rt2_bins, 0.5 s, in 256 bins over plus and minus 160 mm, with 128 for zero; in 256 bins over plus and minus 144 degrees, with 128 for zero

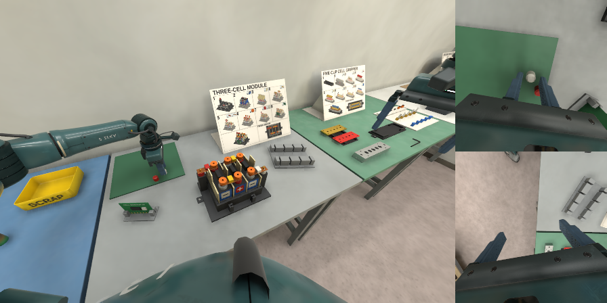R 451 -387 297, -1 -1 -100, 71 70 -1, 110. L 511 319 36, 0 -1 -100, -92 -40 0, 34. Base. Camera 113 8 503, 75 8 -66, 10 -99 0

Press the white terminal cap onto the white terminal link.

0 128 128 128 128 128 128 0 128 128 119 128 128 128 251 128 128 128
